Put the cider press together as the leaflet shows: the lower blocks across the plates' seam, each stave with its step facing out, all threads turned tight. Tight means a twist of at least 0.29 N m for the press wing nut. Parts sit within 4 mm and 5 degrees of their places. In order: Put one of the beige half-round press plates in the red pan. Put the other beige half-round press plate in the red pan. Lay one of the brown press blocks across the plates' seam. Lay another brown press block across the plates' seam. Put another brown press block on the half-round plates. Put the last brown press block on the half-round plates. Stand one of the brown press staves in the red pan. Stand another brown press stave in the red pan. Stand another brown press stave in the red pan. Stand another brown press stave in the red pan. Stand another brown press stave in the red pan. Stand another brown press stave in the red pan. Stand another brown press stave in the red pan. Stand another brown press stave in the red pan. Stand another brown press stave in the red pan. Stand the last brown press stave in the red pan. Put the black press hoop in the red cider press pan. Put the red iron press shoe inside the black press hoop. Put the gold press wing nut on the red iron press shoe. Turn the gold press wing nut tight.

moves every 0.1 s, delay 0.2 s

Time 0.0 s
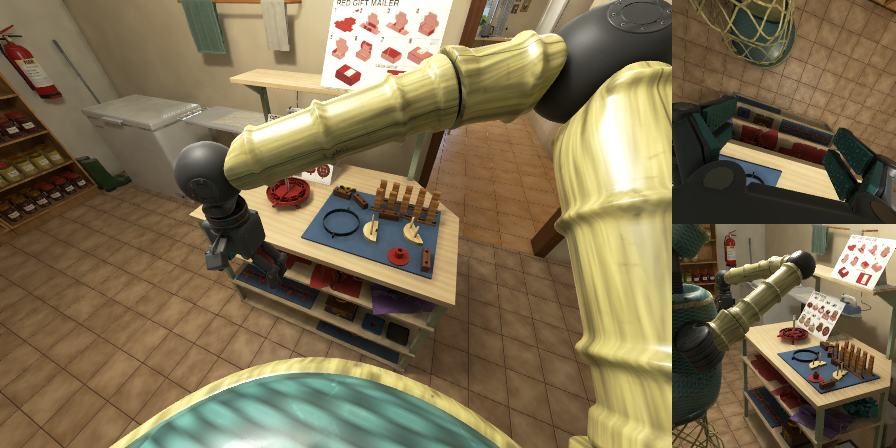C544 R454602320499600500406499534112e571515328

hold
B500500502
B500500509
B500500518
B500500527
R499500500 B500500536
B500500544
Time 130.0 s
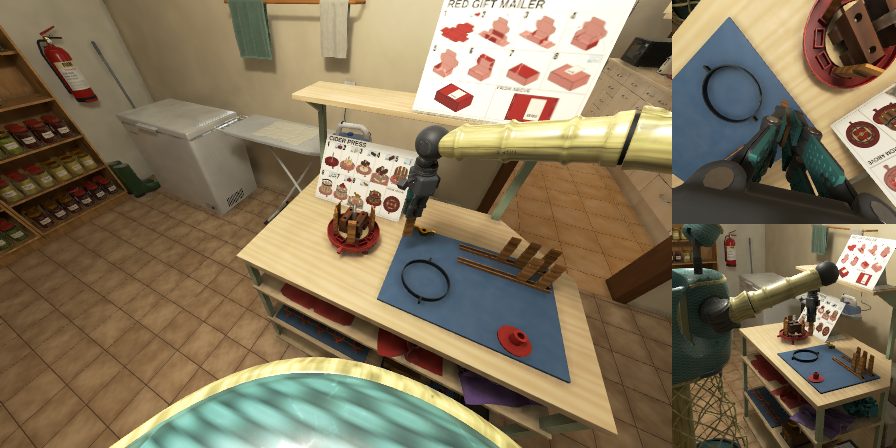C544 R560625394500600500486500599007e631531307

R448500503500488500500
R451504503500489500500
R462510502501492500500
R476515501501495501500
R489519500500497501500
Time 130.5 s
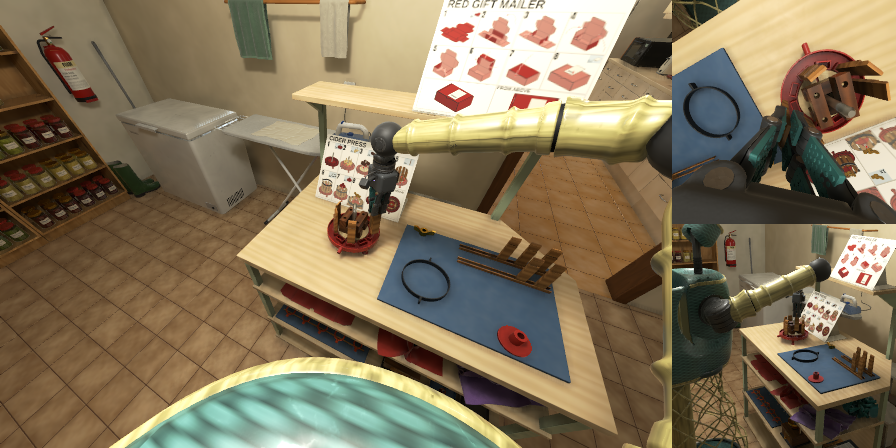C544 R529623396500600499462501592007e614532319

R498519500
R500512500
hold
hold
hold
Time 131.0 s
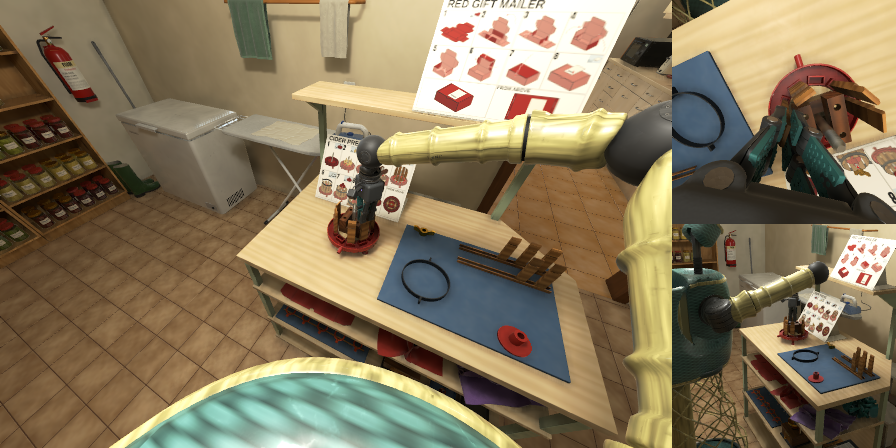C544 R522632397500600500457500590007e610537324

hold
R500502500
R500505500
R500506501
R500505501
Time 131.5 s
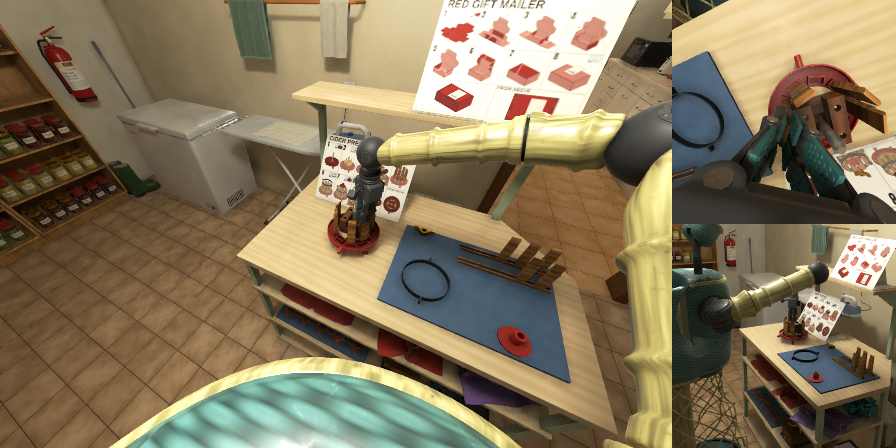C544 R522633397500600500457500590007e610537324

R499505500
R499505499
R499505500
R499505500
R500505500
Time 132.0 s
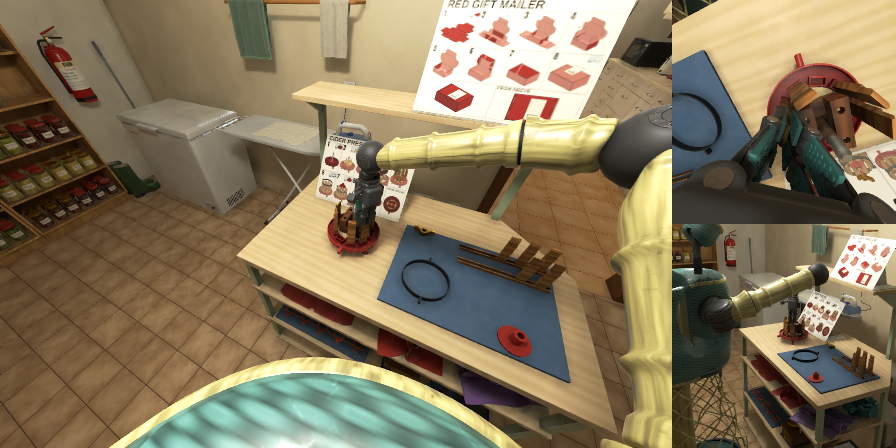C544 R522636397500600500457500590007e609539325

R500505500
R500505500
R500504500
R500502500e498498500
hold
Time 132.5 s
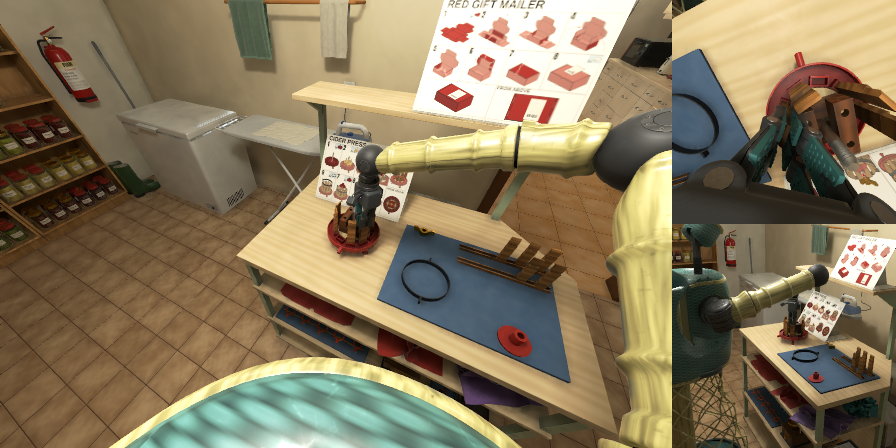C544 R522639397500600500457500590007e609540325

hold
hold
R500501500500500500510
R499501500500500500508
hold
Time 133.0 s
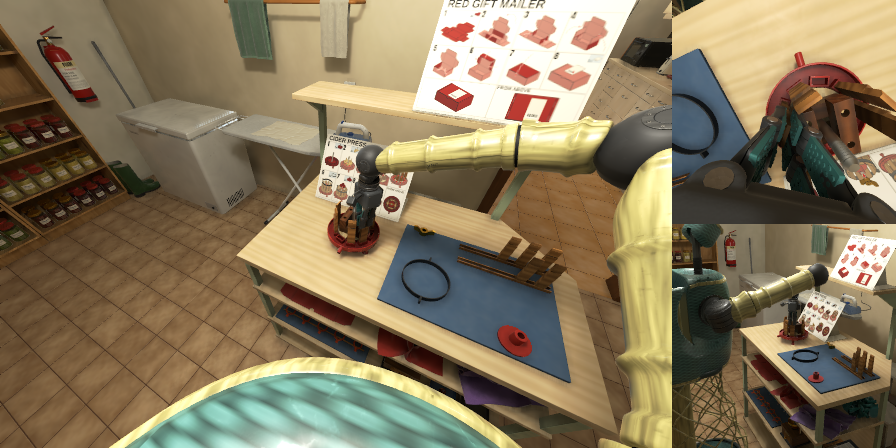C544 R522639397500600500457500590007e609539325

hold
R500493500
R500483499
R504477498500501500500
R510477497500502500500
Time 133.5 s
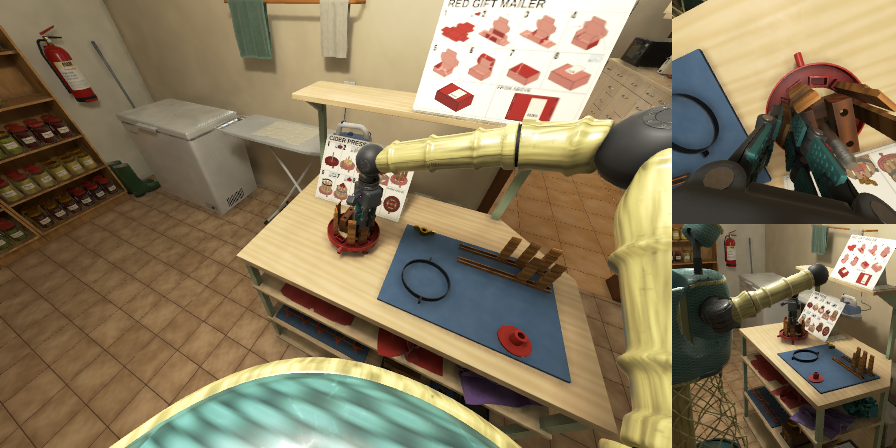C544 R522638397500600500457500590016e609539325

R522481495500504500511
R536486491500507500500
R545491487500509500500
R549495486499510500500
R550497487499510500500
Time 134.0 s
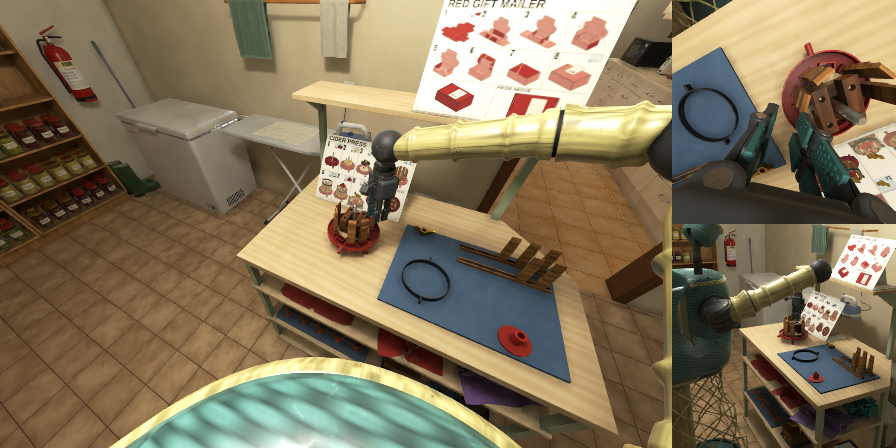C544 R534627394499600501465499594027e617533318

R550499487500510499500
R550501486500510499500
R550500486499509500500
R550501486499510500500
R550502486500510500500
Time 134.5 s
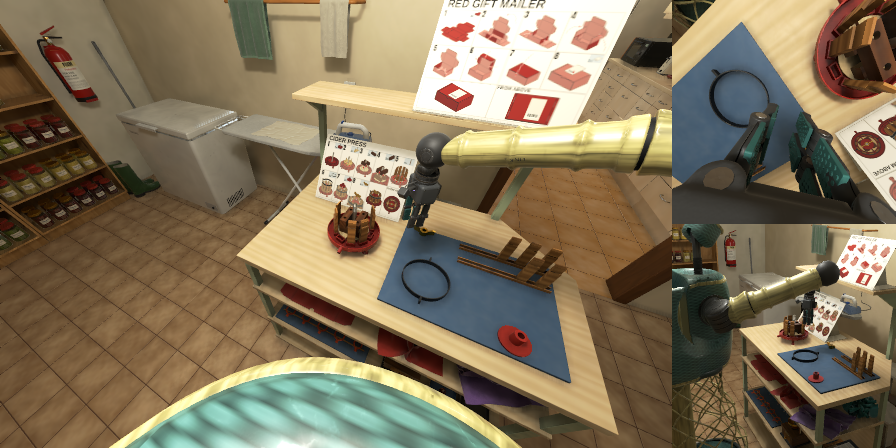C544 R559626387500600501481499598027e636530302

R549501486500510499500
R549500487500510499500
R549501487499509500500
R549502487499509500500
R550501487500510499500
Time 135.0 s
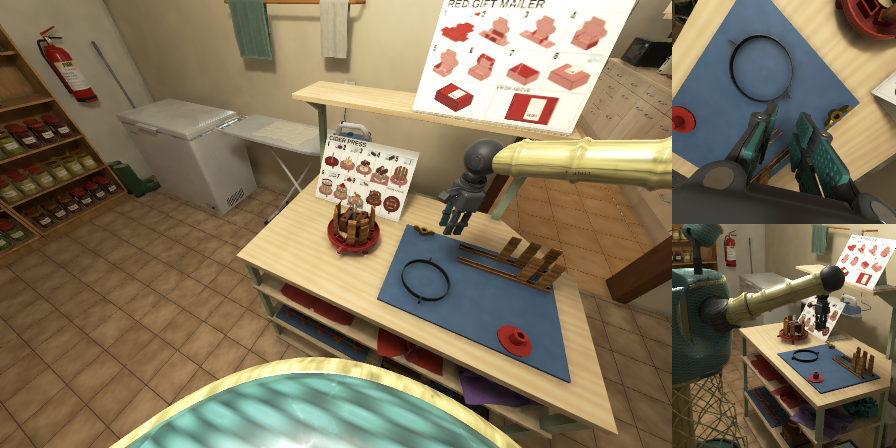C544 R590627379499600501502499600027e651532285

R549500486500510499500
R549500486500510500500
R549501487500510500500
R549502487500510499500
R549503487499510499500
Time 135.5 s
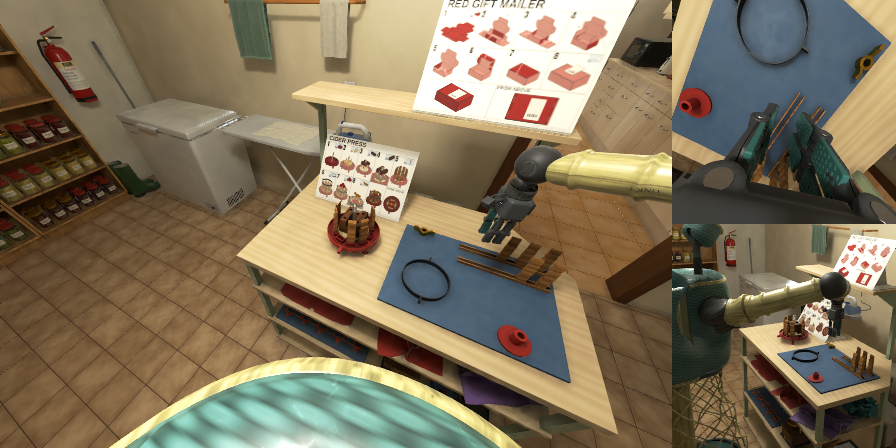C544 R615627372499600501519500598027e663535267

R549503487499509499500
R549505487500509499500
R545510487500509499500
R539514489500508500500
R528517492500506500500
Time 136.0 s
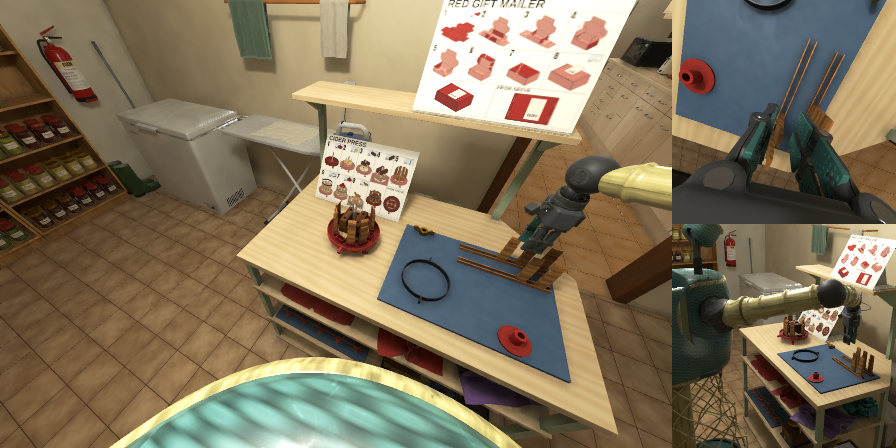C544 R643629365499600500537500593027e670539252

R513517496
R503513499500501499500
R500505500
hold
hold
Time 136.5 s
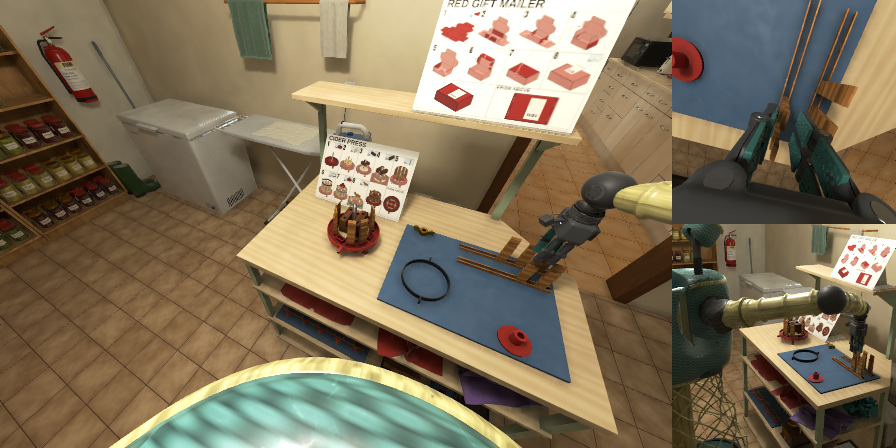C544 R656638361499600500545500589027e673544247

hold
R498499501
hold
hold
hold
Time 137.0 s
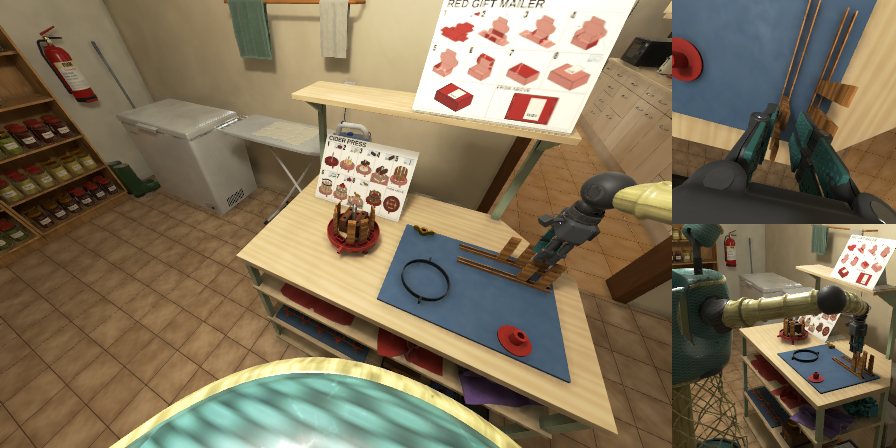C544 R656638361499600500545500589027e673544247

R499509500
R498518501
R499521501
R500517500
R499509499
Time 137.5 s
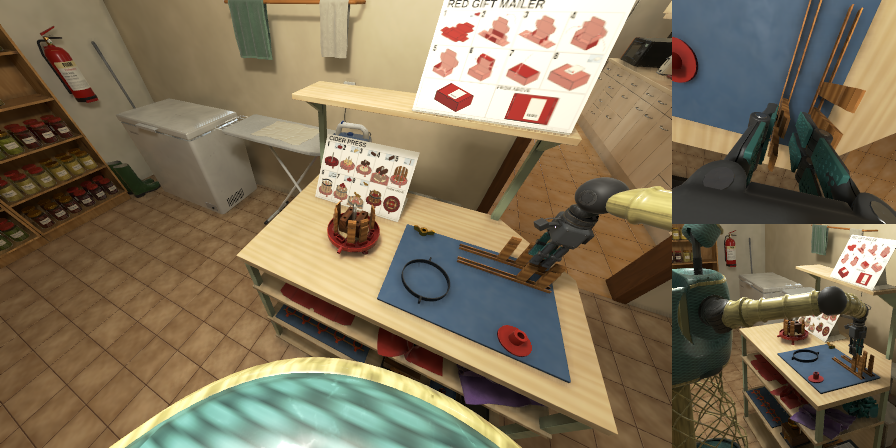C544 R656642361499600500545500589027e673545249

hold
R499499500
R499499500500499500474
hold
R500500500
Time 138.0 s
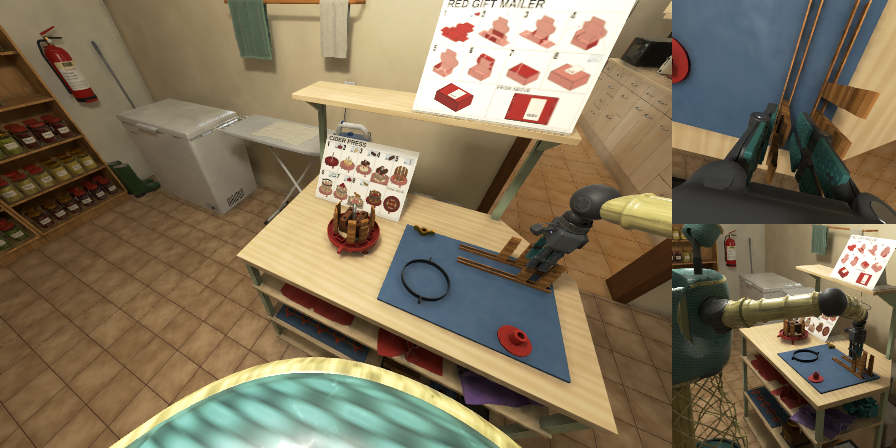C544 R656647361499600500545500589027e673547250

hold
hold
hold
R499488500
R497476501500501500500
R490466504500504500500
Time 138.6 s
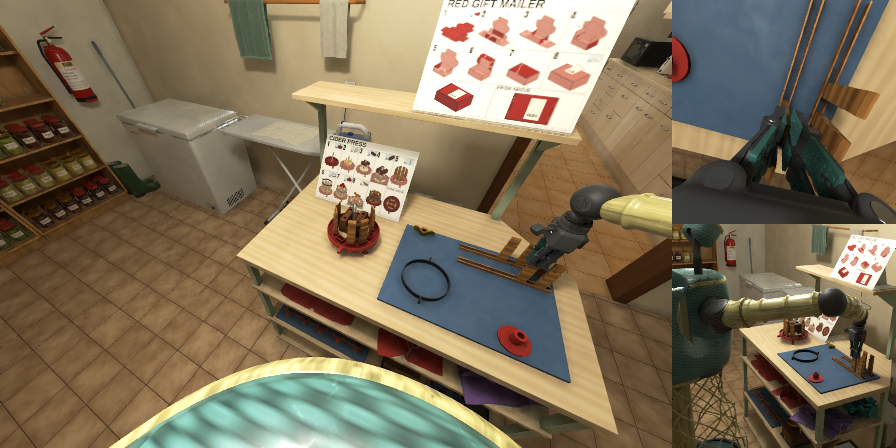C544 R656647361499600500544500590007e673547250

R480462509500508500500
R469465514500513499500
R460472518499517499500
R457479520499519500500
R456483520500519500500
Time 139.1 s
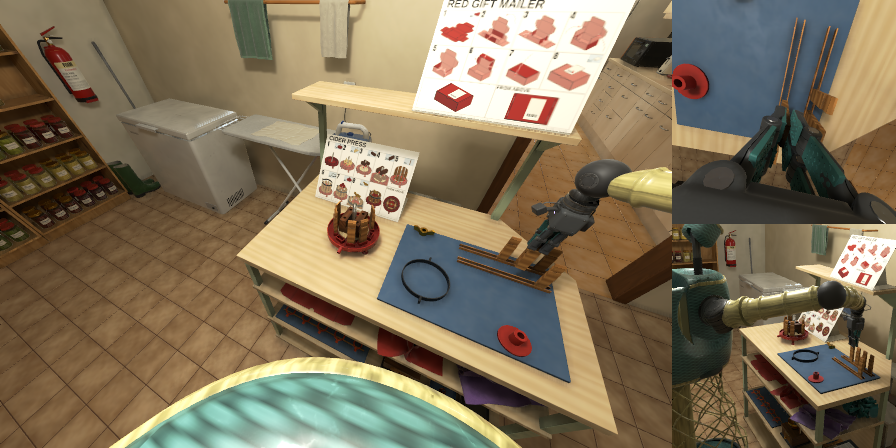C544 R648630365500600501555499583007e670539251

R457488519500518500500e485488526
R457490519500518500500
R456492520500519500500
R455492521501519501500
R456492520501519500500
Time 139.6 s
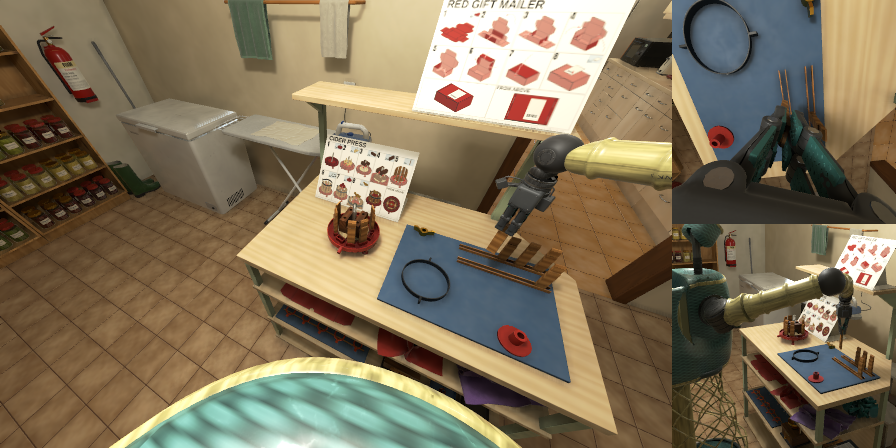C544 R624621376500600500581500559007e661530267

R456492519500519500500
R457492520500518500500
R457492520500518500500
R457492519501519500500
R456491519501519500500
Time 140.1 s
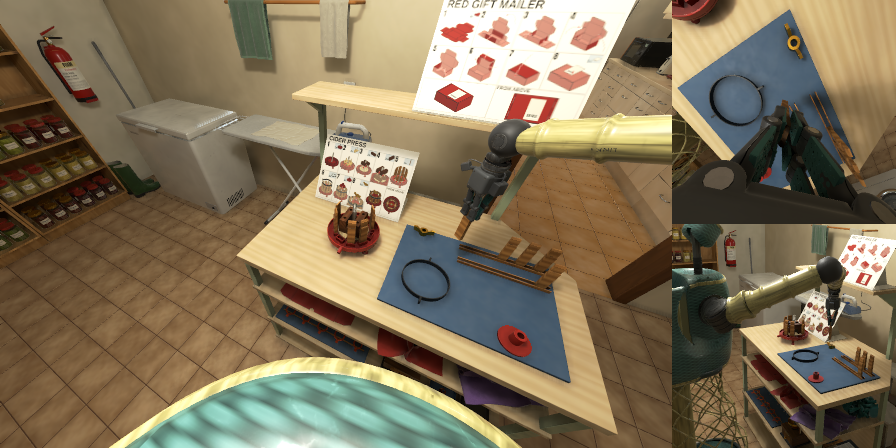C544 R599617387500600500597500526007e647522283

R456491519500518500500
R456492520500519501500
R457492520501519501500
R457492520501518500500
R456492519501518500500
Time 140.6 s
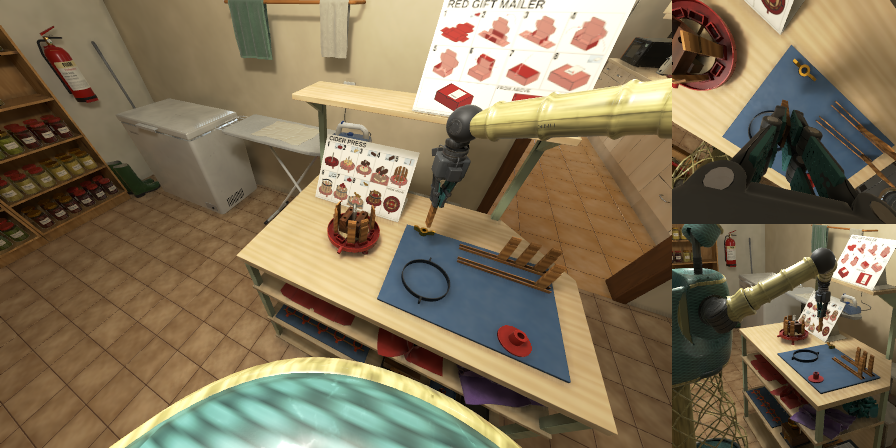C544 R578613396499600500600501494007e630516298

R456492520500519500500
R457492520500519500500
R457492519501519500500
R457492519501519500500
R456492520501518500500
